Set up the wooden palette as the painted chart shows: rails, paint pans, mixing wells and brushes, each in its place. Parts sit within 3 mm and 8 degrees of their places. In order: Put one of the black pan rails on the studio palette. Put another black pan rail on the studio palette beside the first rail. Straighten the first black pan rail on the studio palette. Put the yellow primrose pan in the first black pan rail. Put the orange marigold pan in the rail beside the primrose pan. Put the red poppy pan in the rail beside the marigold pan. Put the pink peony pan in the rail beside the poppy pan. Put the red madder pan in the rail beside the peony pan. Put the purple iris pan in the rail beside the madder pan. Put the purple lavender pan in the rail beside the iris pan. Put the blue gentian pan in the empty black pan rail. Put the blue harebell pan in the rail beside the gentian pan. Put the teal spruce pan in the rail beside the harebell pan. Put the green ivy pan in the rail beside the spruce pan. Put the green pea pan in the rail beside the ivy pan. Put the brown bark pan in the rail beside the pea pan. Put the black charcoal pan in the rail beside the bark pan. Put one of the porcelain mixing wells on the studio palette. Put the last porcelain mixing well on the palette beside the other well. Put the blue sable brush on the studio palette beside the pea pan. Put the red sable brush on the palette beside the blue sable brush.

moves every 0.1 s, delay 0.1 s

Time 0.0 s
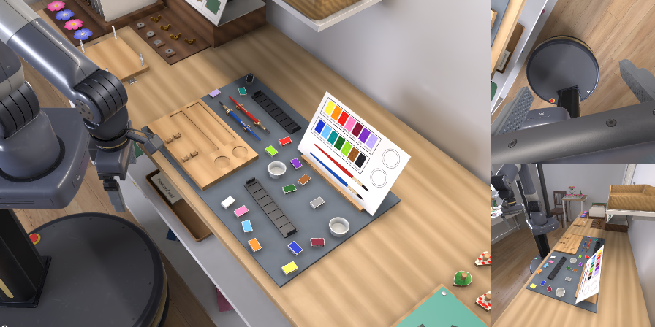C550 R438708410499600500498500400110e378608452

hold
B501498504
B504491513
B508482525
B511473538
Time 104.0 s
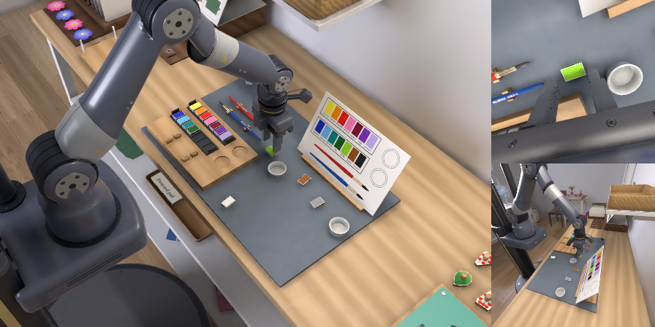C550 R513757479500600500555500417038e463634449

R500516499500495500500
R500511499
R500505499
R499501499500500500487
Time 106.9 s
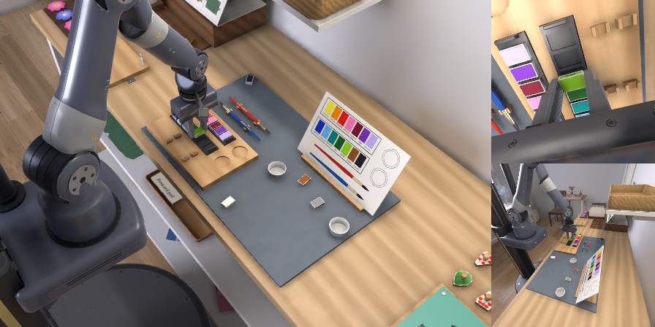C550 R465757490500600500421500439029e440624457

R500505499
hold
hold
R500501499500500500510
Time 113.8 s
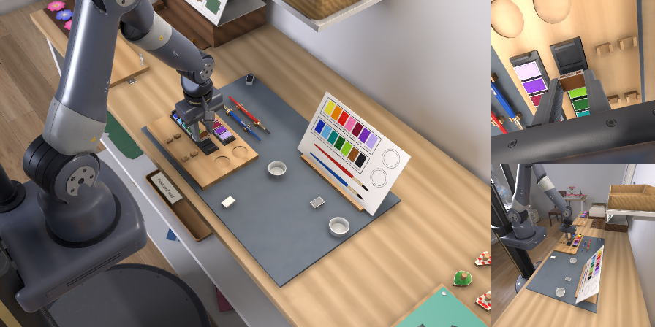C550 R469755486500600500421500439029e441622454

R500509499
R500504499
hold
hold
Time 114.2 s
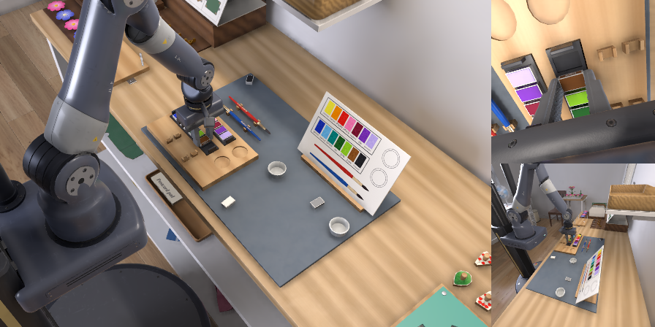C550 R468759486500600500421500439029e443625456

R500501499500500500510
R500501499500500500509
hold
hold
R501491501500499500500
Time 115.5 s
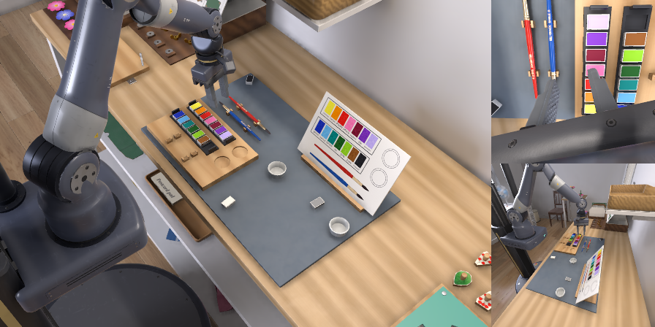C550 R481744511513599491444500417038e440628464

R526500555497483492500
R525504554497483491500
R525510554498483491500
R522517545499484492500
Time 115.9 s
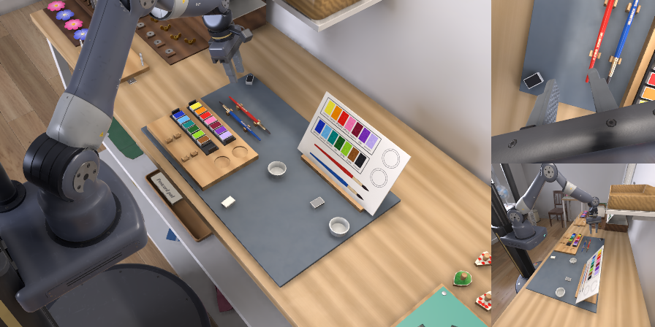C550 R494745538528595490470499405038e443647482

R515522529500487494500
R508519514500492496500
R503509504
R500501500501499499500
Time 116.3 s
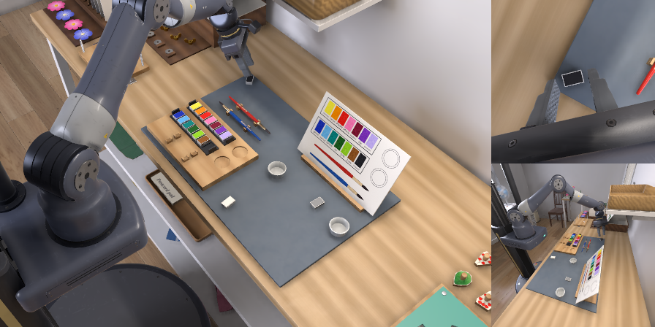C550 R500754549537593494485499401038e445656488

hold
R500499499
R501504499
R501513499500502500500
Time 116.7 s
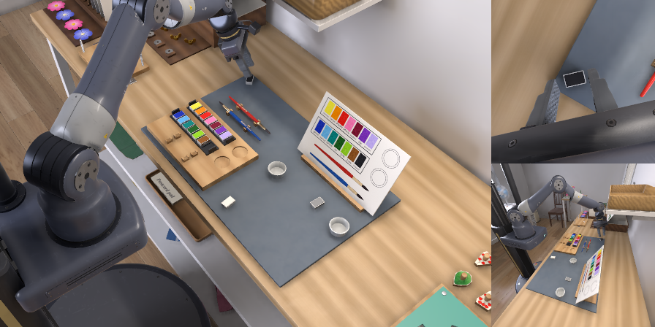C550 R499754550537593494486500401038e445656487

R501517499
R500516499
R500511499501501500500
hold
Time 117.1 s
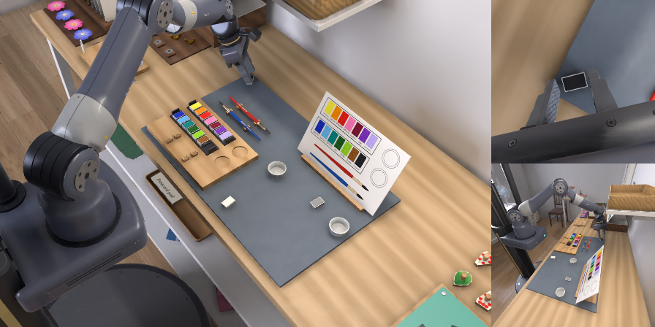C550 R500760550537593494484500401038e446660489

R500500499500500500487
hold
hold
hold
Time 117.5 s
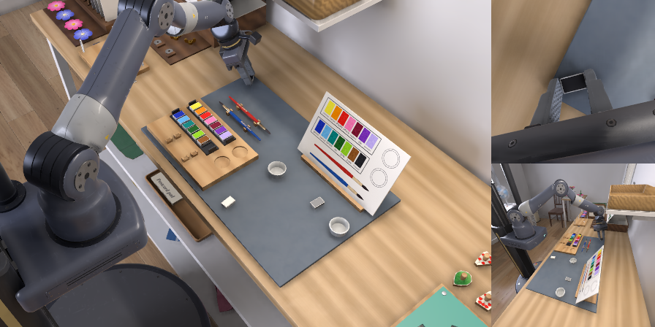C550 R500762550537593493483500401030e446661490

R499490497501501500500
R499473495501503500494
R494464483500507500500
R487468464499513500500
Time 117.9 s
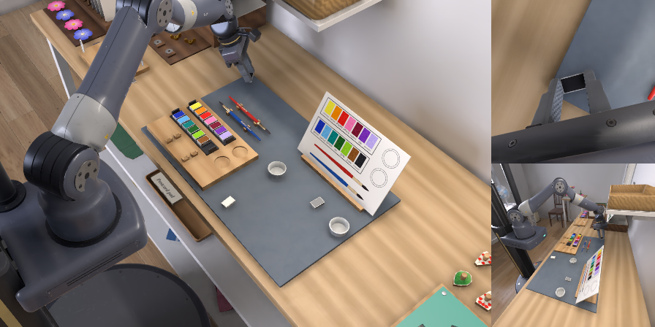C550 R500755548537593493480501402030e444654486

R481476449500516500500
R479486442500517501504
R478494439500517501500
R478499439499517500504
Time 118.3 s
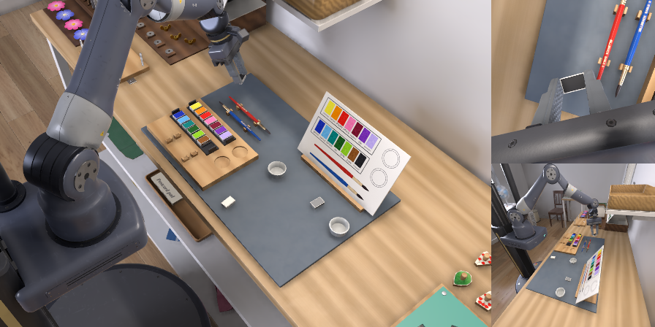C550 R492746530535593486461501408029e441641478

R477500439499517500500
R477501439500517500500
R477502439500517501500
R477505440499517501500
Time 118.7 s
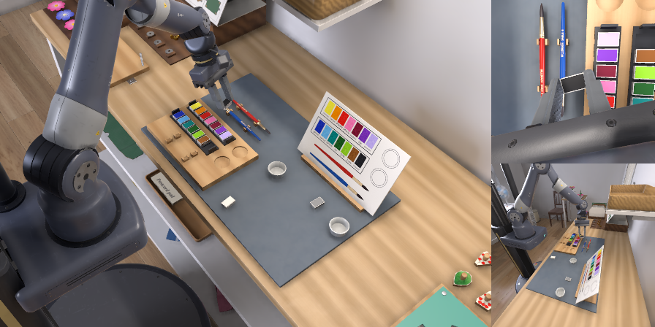C550 R482746504530593478439501421029e437629467

R481510449499515500500
R486516462500512500500
R491515477500508500500
R497507491500504500500
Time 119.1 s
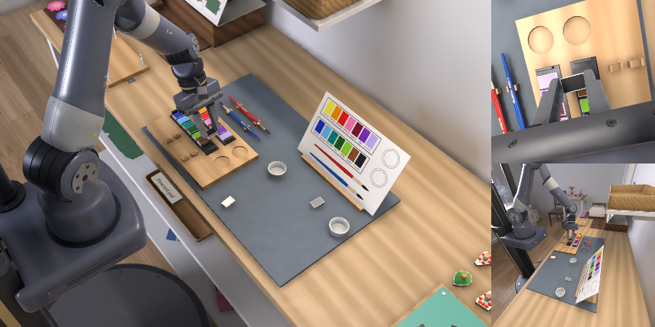C550 R474751482524593472423501436029e436624460

hold
R500500499
hold
R500503499
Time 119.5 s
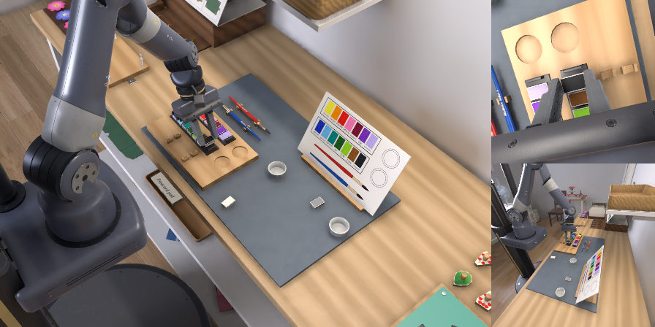C550 R473753480523593471421501439029e437625461

R500510499
R500513499
R500511500
R500507500
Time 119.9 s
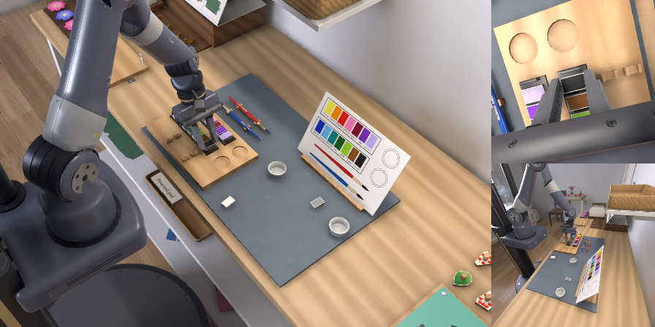C550 R473757480523593470421500439029e438627464

hold
hold
R500497499
R499492500501500502500
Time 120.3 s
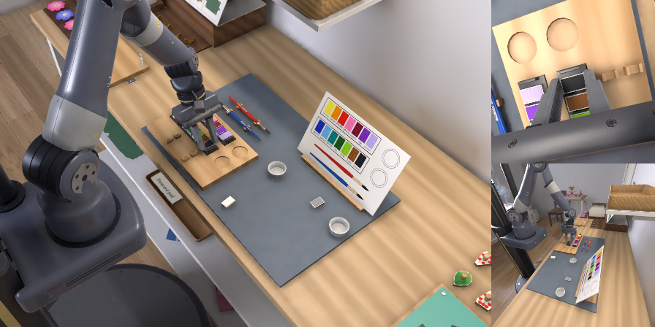C550 R473757480524592470421501439029e438628464

R498493501505500504500
R498498503508500506500
R498503502506500505500
R499505500
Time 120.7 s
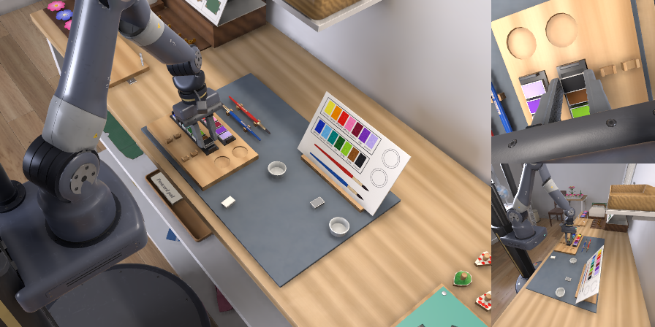C550 R472756481518596477421500439029e438625460

R500504499
R500501499
hold
hold
R501499497499500499500
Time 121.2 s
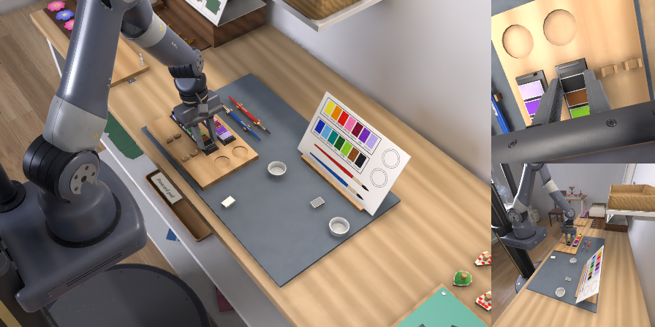C550 R472757481517596478421500439029e439626461

R503498496
R502499497499500499500
hold
R500502499
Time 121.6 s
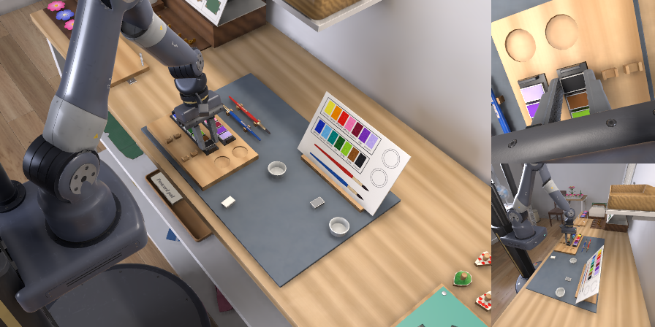C550 R473757480518596477421500439029e439626461

R500504499
R500504499
hold
hold
R500501499500500500510
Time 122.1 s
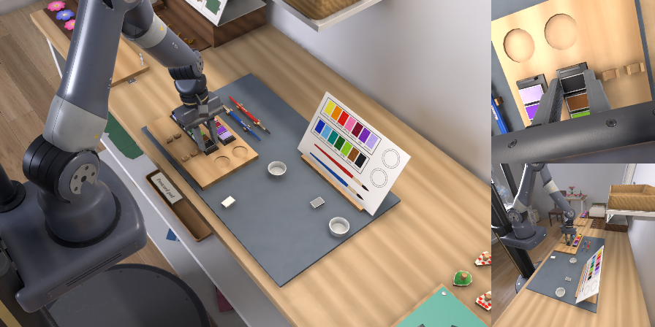C550 R473758480518595477421500439029e440626462

R500501499500500500509
hold
hold
R501490499501500501500
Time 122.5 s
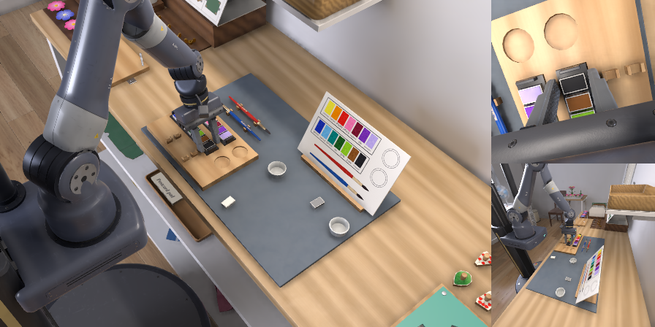C550 R473758480518595476421500439038e440627462

R505473497502499502500
R518465491504498503500
R537471483506497505500
R552482478507497506518
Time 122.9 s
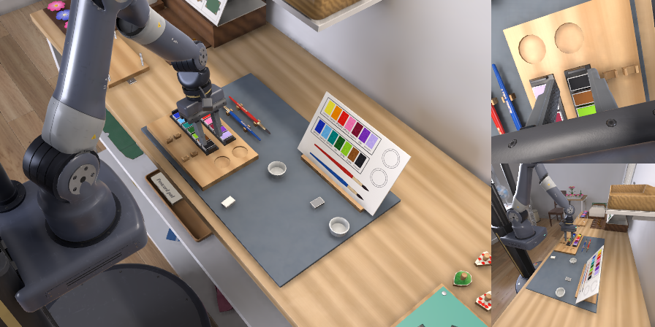C550 R476749479516597480422500438038e438621454

R558491476508496506500
R559500475508496506500
R558507475507496506500
R548515479506496505500
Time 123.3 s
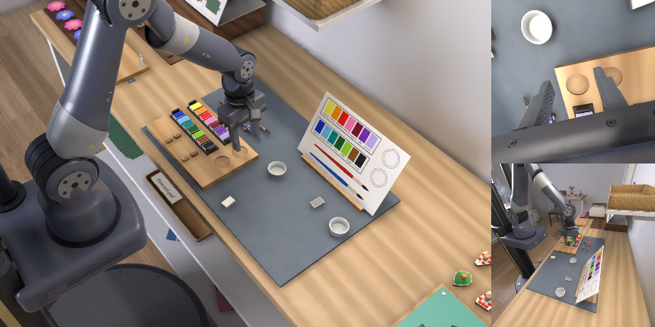C550 R500745469507599492425500434056e450622443

R532522486505497504500
R517521493503498503500
R506510497
hold
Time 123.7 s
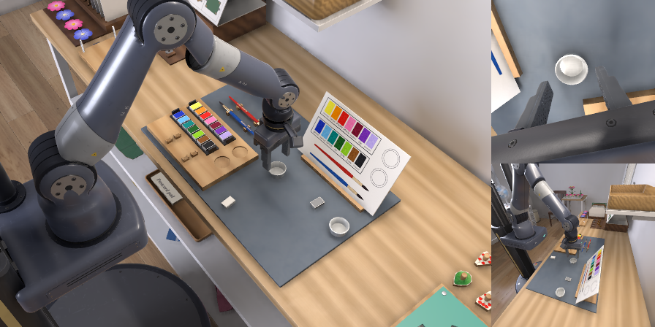C550 R516753462499600500428500431056e464631440

R499499500
hold
hold
hold
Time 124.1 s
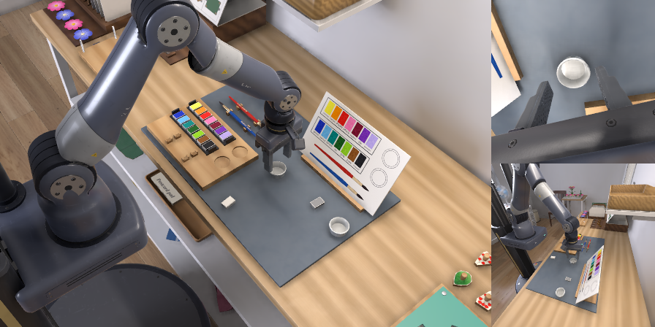C550 R516753462500600500428500431056e464631440

R498499500
hold
hold
hold
R499509500
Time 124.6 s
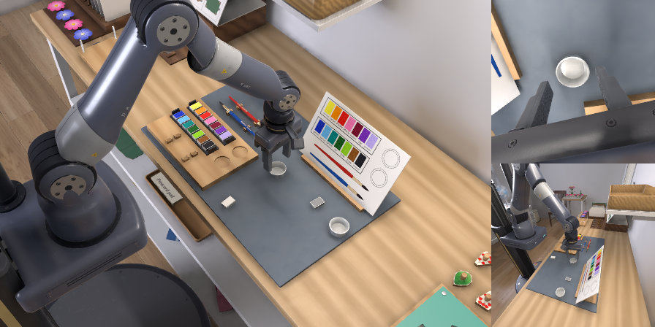C550 R516753462500600500428500431056e464631440

R499518500
R499520500
R500515500
R500508499
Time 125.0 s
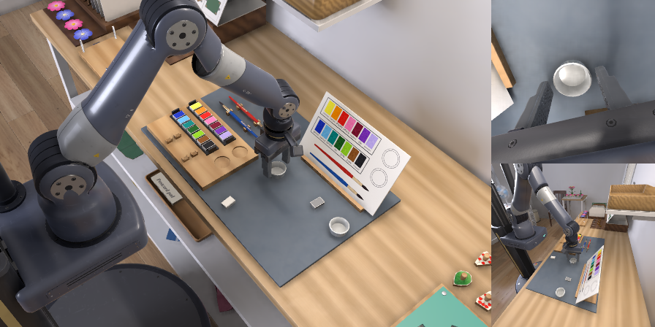C550 R515760462500600500428500431056e467634441

R499502499500500500486
R499500499
hold
hold
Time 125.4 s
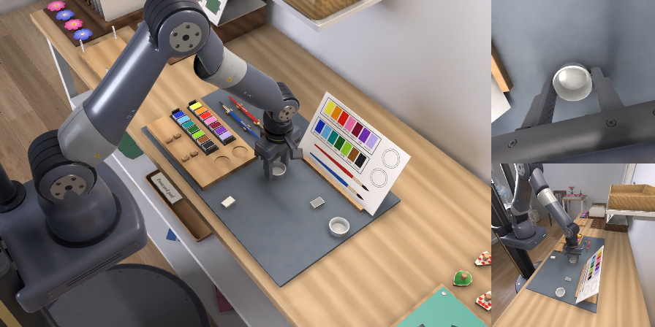C550 R515762462500600500428500431045e468635442

R499496500
R495480503501501500496
R486465508501502500500
R467470519500505500500
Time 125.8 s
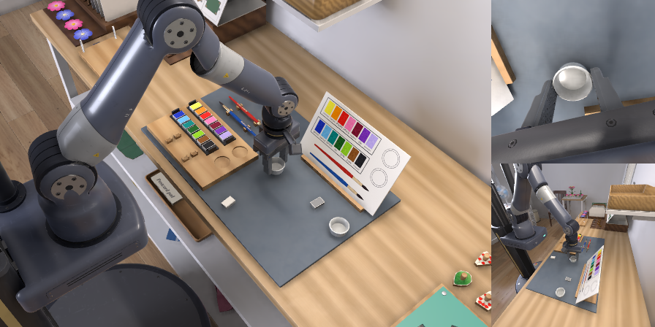C550 R514756464500600500427500432045e466633441

R451485529500506500500
R451500530500506500500
R462508522500505501500
R479507512
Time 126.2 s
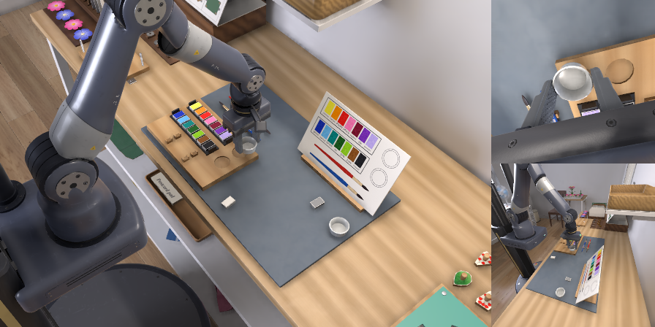C550 R495751475500600500422500438045e453625445

hold
hold
R500500499
hold
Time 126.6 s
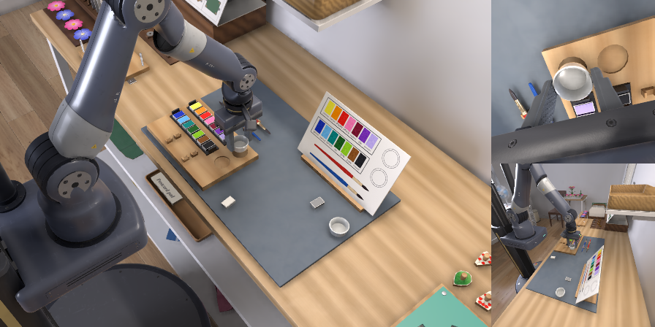C550 R492753477500600500421500439045e452625447

hold
R500508500
R500516500
R500515500500501499500
R499509500
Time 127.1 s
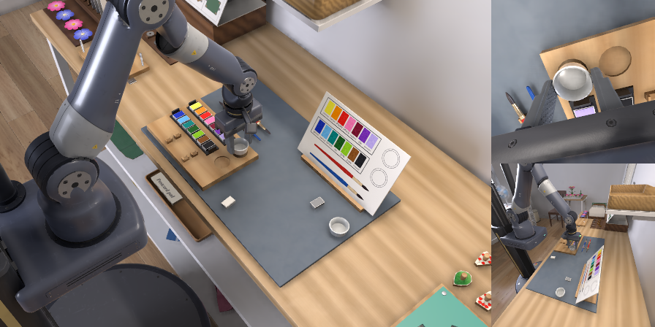C550 R492757477500600500421500439045e455628450

R499504500500500500500
hold
hold
R500501499500500500510
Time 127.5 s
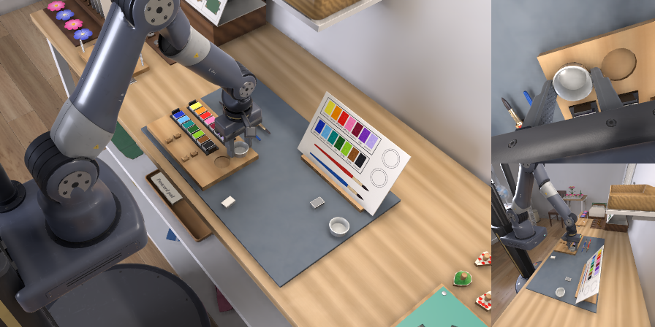C550 R492759477500600500420500439045e455629450

R500501499500500500508
hold
hold
R502490497501501500500
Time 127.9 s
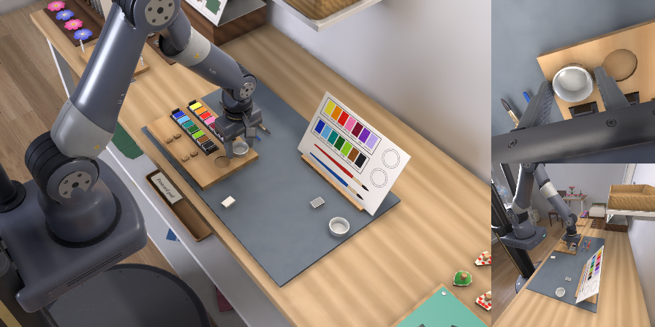C550 R492759477500600500421500439053e455629450

R506474493501504500500
R517468481500508500500
R532476466500511500500
R543486456500514500503
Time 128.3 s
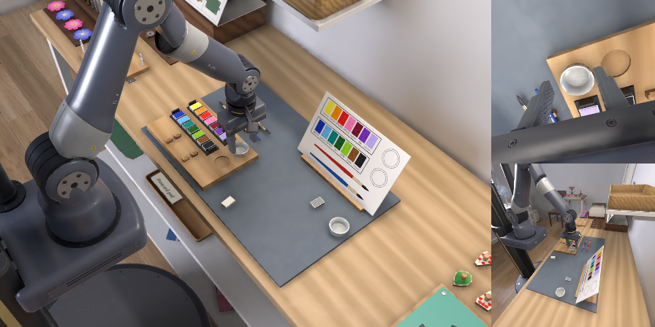C550 R496751473500600500417500444053e453625445

R546493453500515500500
R546497453500514500500
R546500453499514500500
R546500453499515500500
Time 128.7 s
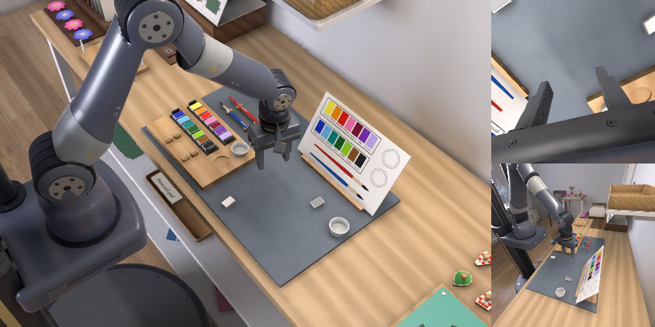C550 R515747454500600501407500463056e460626434

R546500453500515500500
R546502453500514499500
R546505453499514499500
R540510459499513499500
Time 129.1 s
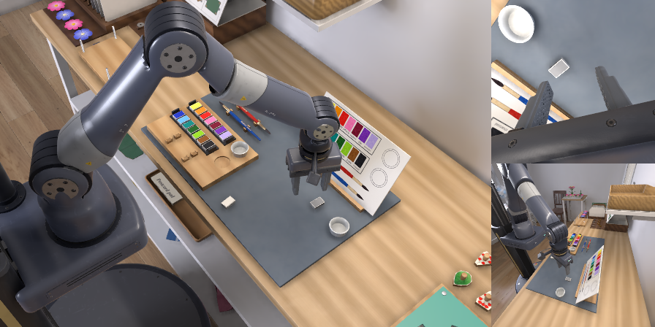C550 R535747433500600501401500485056e471633424

R530516469500511500500
R517515482500507500500
R506507493
R500500499499501499500
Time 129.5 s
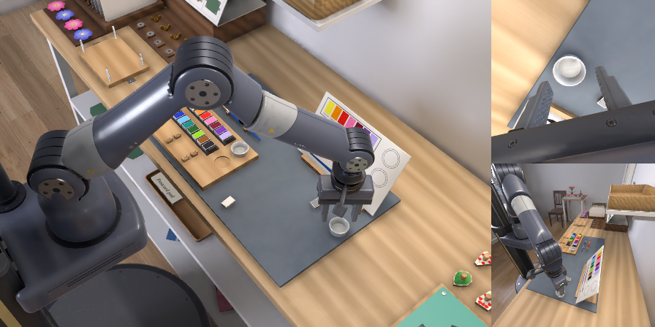C550 R549753419499600501400499502056e481644417

R499499500
hold
R500504501
R501513502
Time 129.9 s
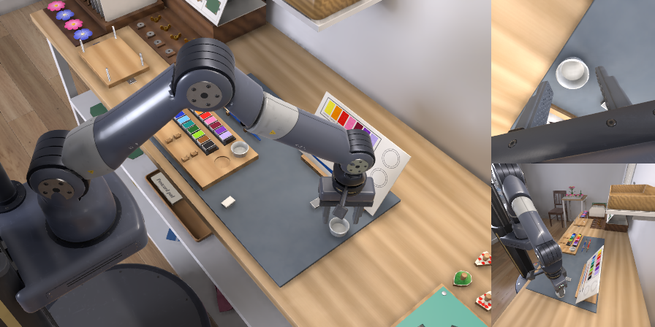C550 R549753419500600500400500502056e481644417

R501519502
R500518501
R499512501
hold
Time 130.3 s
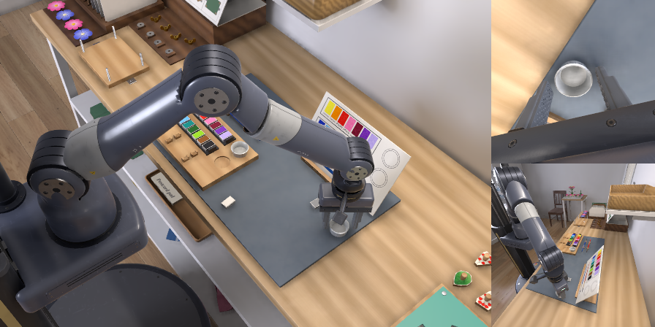C550 R550760419500600500400500502056e484648418

R499500500500500500486
hold
hold
hold
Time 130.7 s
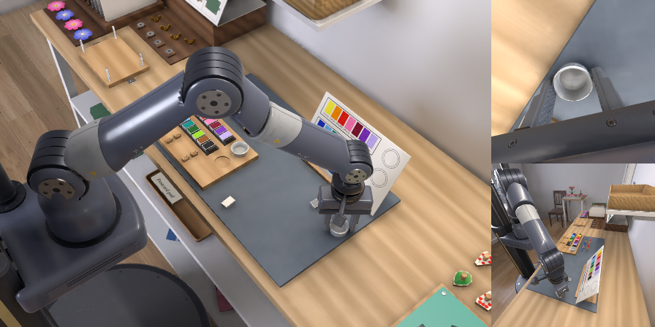C550 R550762420500600500400500502045e484649418

R497489501
R494470503
R482462512500501499500
R462468526500502500500
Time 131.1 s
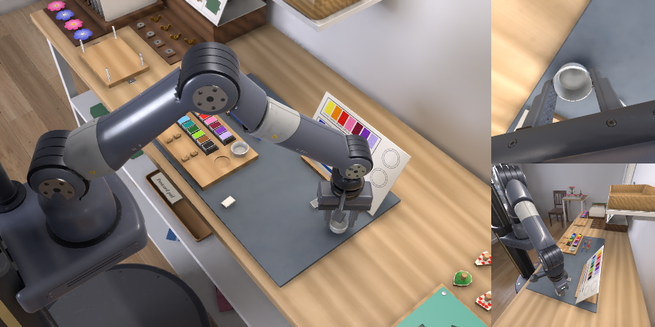C550 R549756420500600500400500502044e482645418

R448480535500502500500
R444490538501502500500
R443496539501503501500
R443499540500503501500
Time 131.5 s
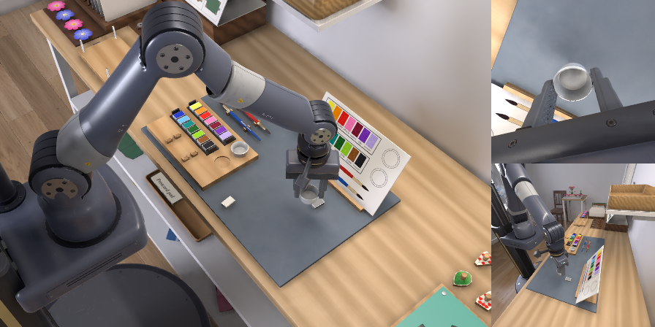C550 R529746434501600500400501505044e467630425

R443500540500502500500
R443500539500502500500
R443501539501503501500
R443504540501503501500
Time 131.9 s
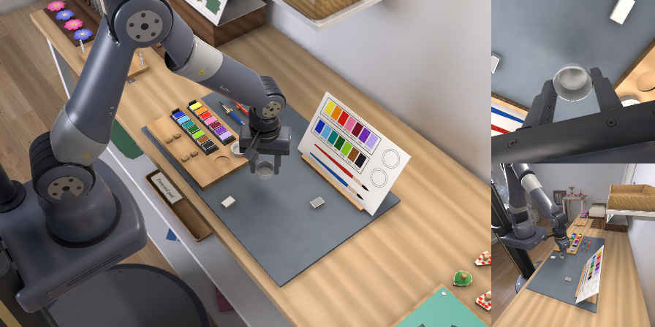C550 R504746452501600500400501509044e454622433

R451510534
R463517526500502501500
R477516516
R490508507
